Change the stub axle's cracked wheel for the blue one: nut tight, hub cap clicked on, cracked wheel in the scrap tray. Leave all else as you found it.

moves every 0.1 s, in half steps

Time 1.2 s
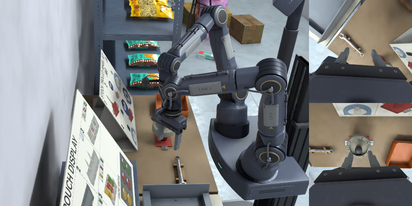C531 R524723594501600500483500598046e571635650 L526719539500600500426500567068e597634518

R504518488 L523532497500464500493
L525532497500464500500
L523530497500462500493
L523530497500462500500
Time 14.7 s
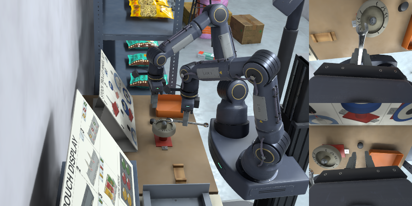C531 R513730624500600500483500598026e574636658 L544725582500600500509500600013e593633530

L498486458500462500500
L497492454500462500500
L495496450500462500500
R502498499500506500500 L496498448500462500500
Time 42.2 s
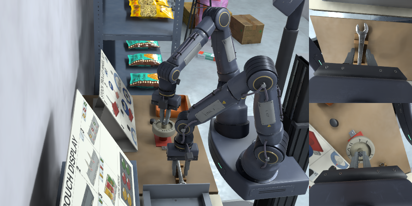C531 R524731593500600500591500459012e572634642 L538751536500600500400500493034e590635524

R500498500498388501500
R500498500498388501500
R500498500500386500500
R502498499500390500500
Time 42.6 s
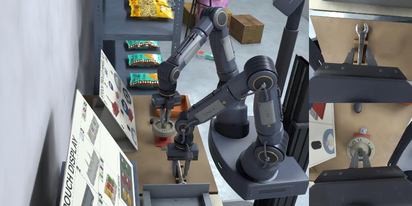C531 R524731593500600500590500543012e570635645 L538751536500600500400500493034e590635524

R502498499500386500500
R502496499500388500500e484508519
R503496501500388500500
R503496501498388501500
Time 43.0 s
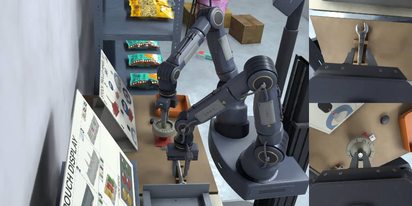C531 R524731593500600500531500595012e567637648 L538751536500600500400500493034e590635524

R503496501500390500500
R503496501500386500500
R503496501500388500500
R503496501500388500500
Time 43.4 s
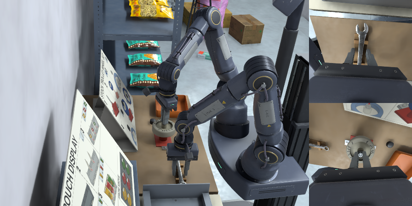C531 R524731593500600500454500589012e565638651 L538751536500600500400500493034e590635524

R503496501502388499500
R503496501502388499500
R501496502500388500500
R501494502500386500500
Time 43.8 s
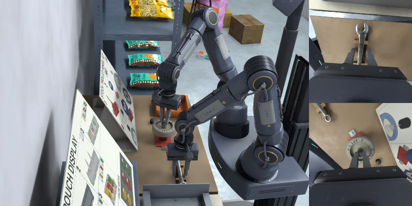C531 R524731593500600500404500529012e563640653 L538751536500600500400500493034e590635524

R501494502500388500500
R501494502500388500500e481516518
R501494502501390502500
R501494502501388502500
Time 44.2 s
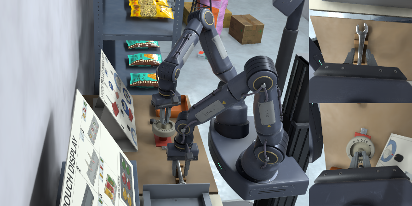C531 R524731593500600500412500452012e559643657 L538751536500600500400500493034e590635524

R501494502500390500500
R501494502500388500500
R501494502501388502500
R501494502501388502500
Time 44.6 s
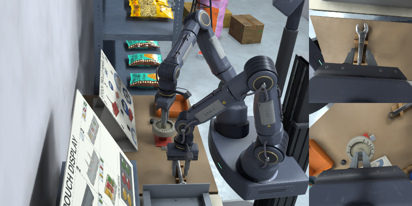C531 R524731593500600500463500407012e556646660 L538751536500600500400500493034e590635524

R501492502500388500500
R500492500500396500500e477524518
R500492500500434500500e484516513
R502500499500472500500e490510506
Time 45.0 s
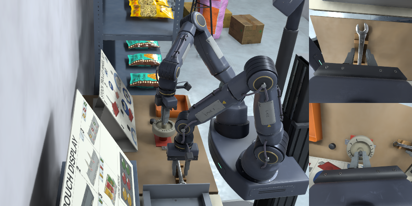C531 R524730593500600500539500408012e552649663 L538751537500600500400500493034e590635524

hold
hold
R509464505500514500500
R519436514500526500500
